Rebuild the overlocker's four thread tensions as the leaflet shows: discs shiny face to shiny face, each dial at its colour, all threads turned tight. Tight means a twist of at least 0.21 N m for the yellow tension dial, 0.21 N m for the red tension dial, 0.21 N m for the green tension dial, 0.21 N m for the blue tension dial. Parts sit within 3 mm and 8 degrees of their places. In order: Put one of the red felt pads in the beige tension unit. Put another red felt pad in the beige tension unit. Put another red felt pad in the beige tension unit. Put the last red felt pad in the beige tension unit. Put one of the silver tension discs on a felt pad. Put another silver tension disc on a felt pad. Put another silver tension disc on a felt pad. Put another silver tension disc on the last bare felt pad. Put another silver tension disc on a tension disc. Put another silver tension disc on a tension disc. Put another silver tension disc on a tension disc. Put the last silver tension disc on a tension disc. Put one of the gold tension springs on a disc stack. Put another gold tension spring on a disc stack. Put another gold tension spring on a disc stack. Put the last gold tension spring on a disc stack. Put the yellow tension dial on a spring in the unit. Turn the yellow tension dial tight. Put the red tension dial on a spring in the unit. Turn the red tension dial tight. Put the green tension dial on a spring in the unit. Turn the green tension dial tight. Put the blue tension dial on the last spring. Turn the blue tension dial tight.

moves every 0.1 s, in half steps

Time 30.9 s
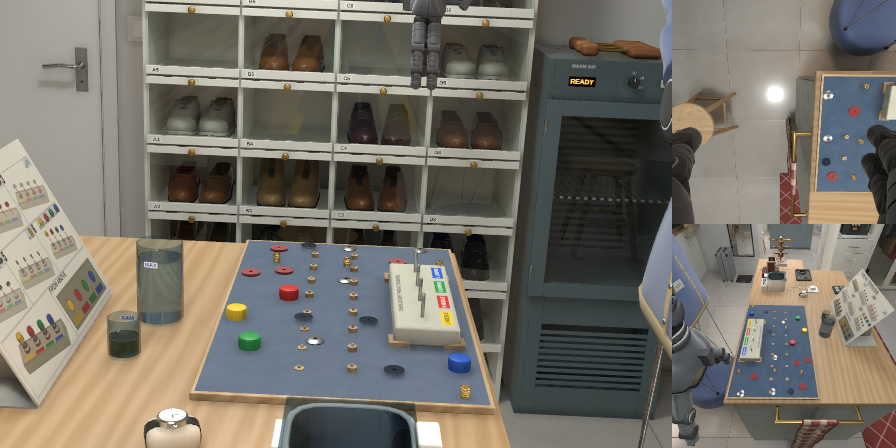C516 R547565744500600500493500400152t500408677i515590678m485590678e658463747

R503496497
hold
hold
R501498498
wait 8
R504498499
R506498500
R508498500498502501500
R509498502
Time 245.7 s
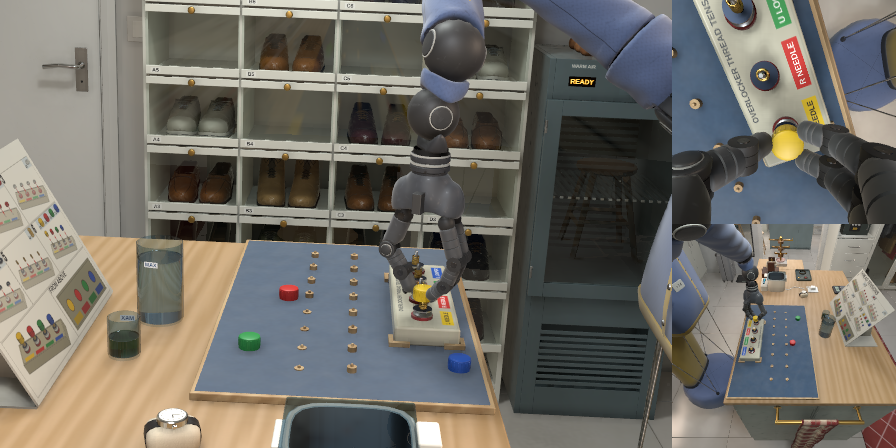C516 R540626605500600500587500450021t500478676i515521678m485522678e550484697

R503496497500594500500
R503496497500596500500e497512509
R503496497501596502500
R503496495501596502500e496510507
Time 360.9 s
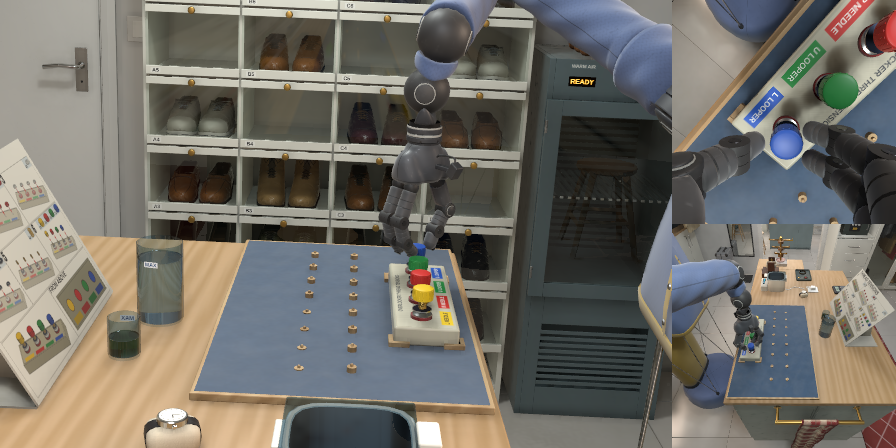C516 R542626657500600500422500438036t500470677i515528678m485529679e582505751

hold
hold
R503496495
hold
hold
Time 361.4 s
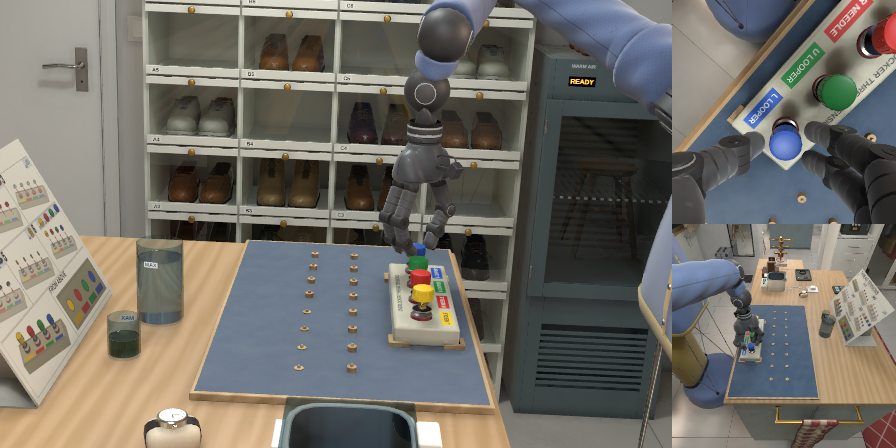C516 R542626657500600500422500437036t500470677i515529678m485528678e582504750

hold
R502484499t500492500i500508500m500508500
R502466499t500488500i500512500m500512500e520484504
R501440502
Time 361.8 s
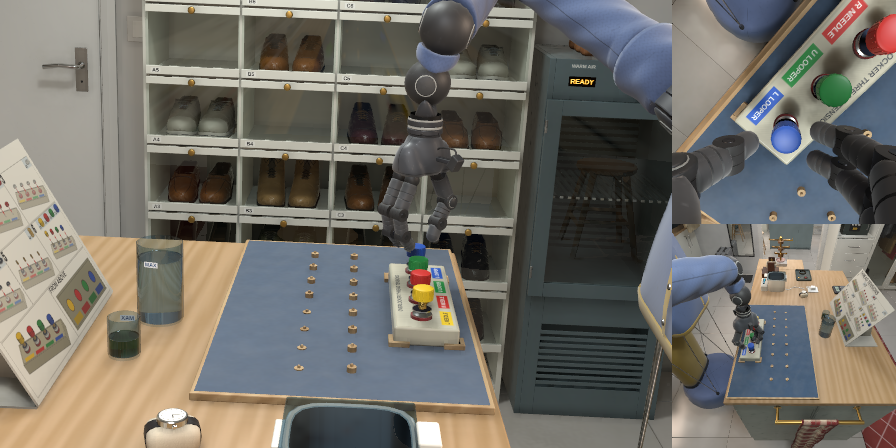C516 R542622657500600500422500437052t500462677i515536678m485536678e584502750

R498422509
R494416527
R487418546e562478525
R485428553e567462515
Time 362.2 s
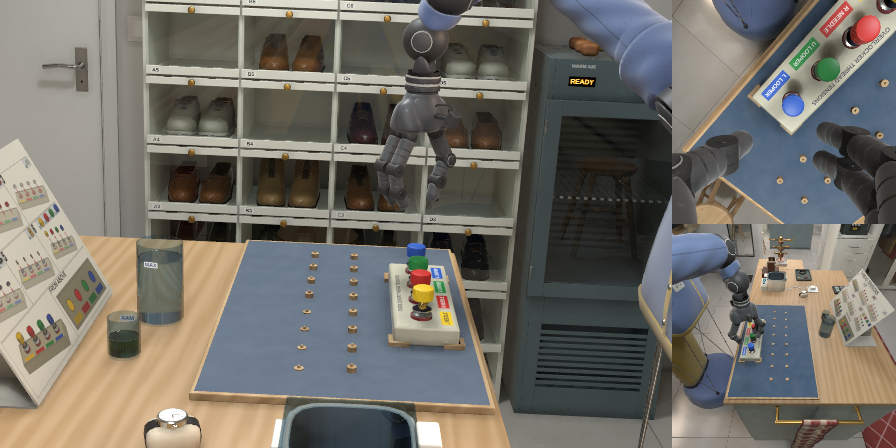C516 R540604665500600499422500437059t500458677i515540678m485540678e595497754

R485440548e557464510
R489456533e536484508
R493472519e519498507
R498488509
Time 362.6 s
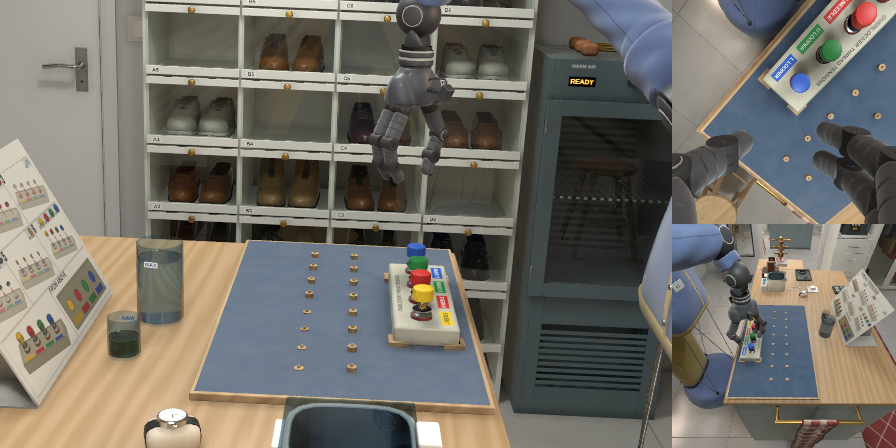C516 R537596672500600499422500437060t500458677i515541678m485540678e604491755

hold
R503498497
hold
hold
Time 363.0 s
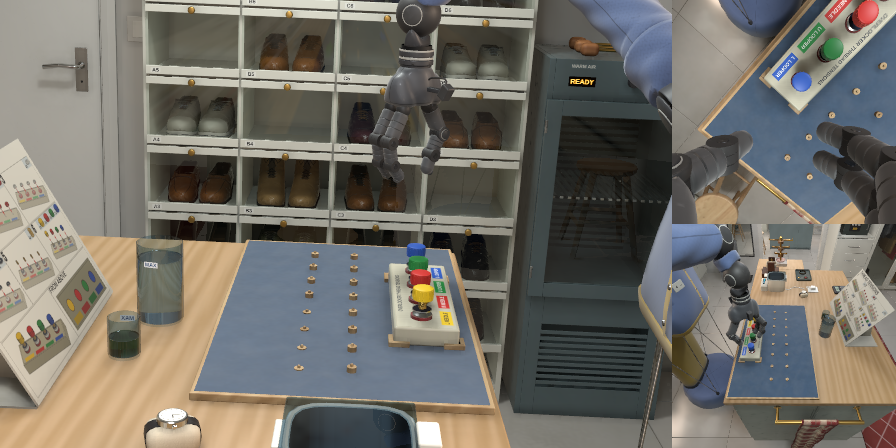C516 R537596672500600500422500437060t500458677i515541678m485540678e604491755

hold
hold
hold
hold
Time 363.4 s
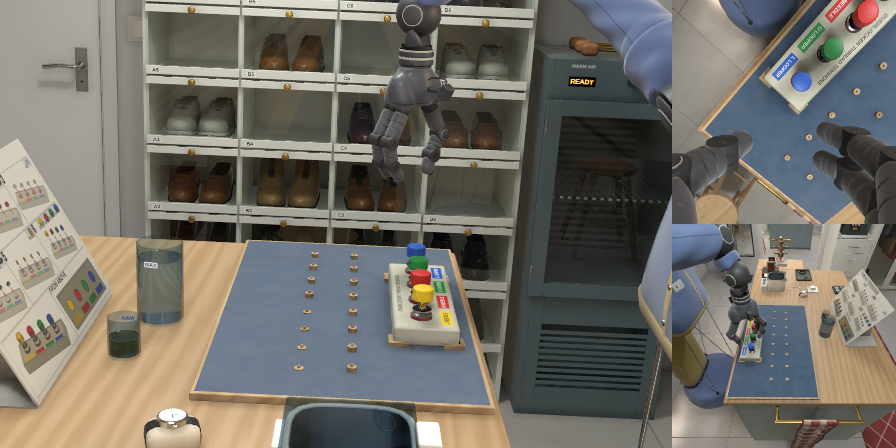C516 R537596672500600500422500437060t500458677i515541678m485540678e604491755

hold
hold
hold
hold
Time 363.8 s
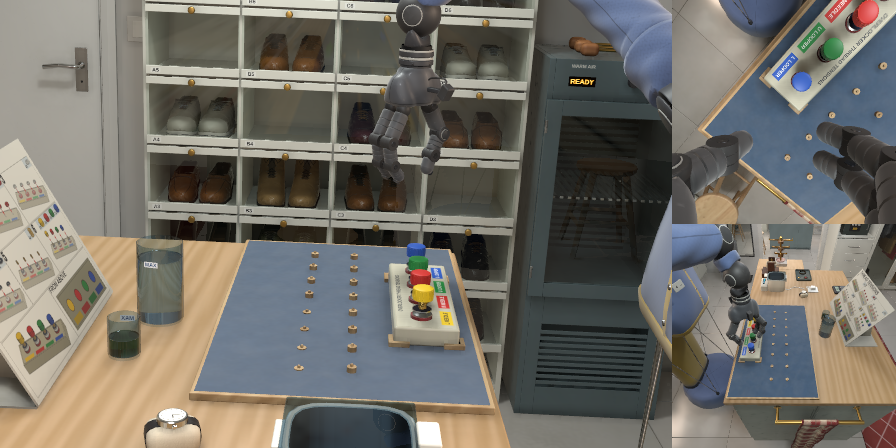C516 R537596672500600500422500437060t500458677i515541678m485540678e604491755

done
